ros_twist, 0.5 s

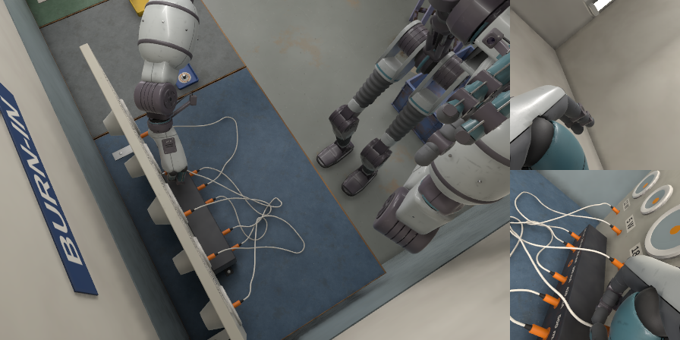R 830 -172 919, 18 -6 -98, 35 94 1, 0, tips 24 50 133, 27 68 136, 9 55 80. L 641 270 1645, 96 -6 -27, -27 2 -96, 119, tips 21 14 152, 30 -130 154, 6 -130 154. Base. Camera 912 284 2021, -23 -27 -94, -79 62 2

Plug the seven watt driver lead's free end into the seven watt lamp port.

right_twist: {linear: {x: 0.010, y: -0.003, z: -0.004}, angular: {x: 0.00, y: 0.00, z: 0.00}}
right_gripper: {position: 0.000}
right_thumb: {thumb_x: 0.000, thumb_y: 0.000, thumb_z: 0.000}
right_index: {index_x: 0.000, index_y: 0.000, index_z: 0.000}
right_middle: {middle_x: 0.000, middle_y: 0.000, middle_z: 0.000}
left_twist: {linear: {x: 0.000, y: 0.000, z: 0.000}, angular: {x: 0.00, y: 0.00, z: 0.00}}
left_gripper: {position: 0.119}
left_thumb: {thumb_x: 0.000, thumb_y: 0.000, thumb_z: 0.000}
left_index: {index_x: 0.000, index_y: 0.000, index_z: 0.000}
left_middle: {middle_x: 0.000, middle_y: 0.000, middle_z: 0.000}
cmd_vel: {linear: {x: 0.000, y: 0.000}, angular: {z: 0.000}}
